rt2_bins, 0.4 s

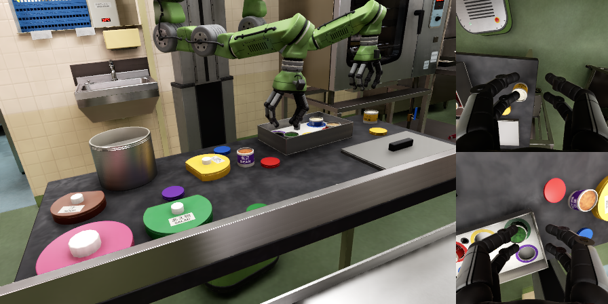R 500 -57 98, -5 -13 -99, -38 -92 14, 45, tips 19 -30 146, 18 30 147, -18 31 147, -18 -31 147. L 448 409 125, 0 0 -100, 14 99 0, 41, tips 19 29 146, 18 -28 146, -18 -29 146, -18 29 146. Base. Camera 1144 -656 376, -79 48 -39, 54 84 -7

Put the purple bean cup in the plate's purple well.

0 129 85 130 128 129 39 164 128 128 128 128 128 128 128 128 128 128 128 128 128 128 128 128 128 128 171 128 128 128 128 128 128 128 128 128 128 128 128 128 128 128
